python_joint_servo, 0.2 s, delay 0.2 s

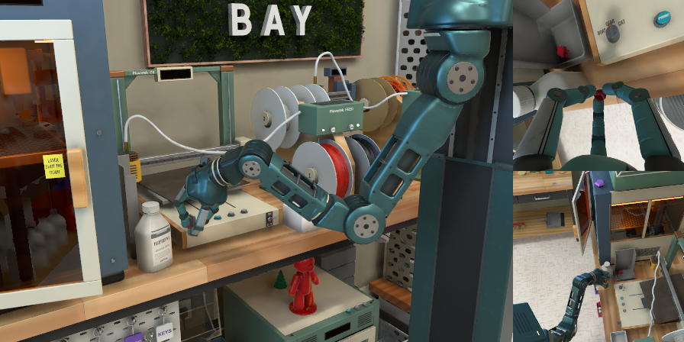R joints 41 24 106 -25 -67 -168, 430 -417 918, 9 -45 -89, -47 77 -44, 13, tips 0 -13 151, 14 8 152, -13 8 151. Torso joints 616. Camera 1033 418 1327, -67 -69 -27, -71 70 -2
arm.servo_j([0.715, 0.413, 1.846, -0.441, -1.172, -2.935])
arm.gripper.move(0.013)
arm.move_thumb(0.000, -0.013, 0.151)
arm.move_index(0.014, 0.008, 0.152)
arm.move_middle(-0.013, 0.008, 0.151)
torso.move(0.616)

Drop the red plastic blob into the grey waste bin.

arm.servo_j([0.905, 0.587, 1.636, -0.240, -1.113, -2.883])
arm.gripper.move(0.000)
arm.move_thumb(0.000, -0.008, 0.148)
arm.move_index(0.011, 0.002, 0.149)
arm.move_middle(-0.012, 0.004, 0.150)
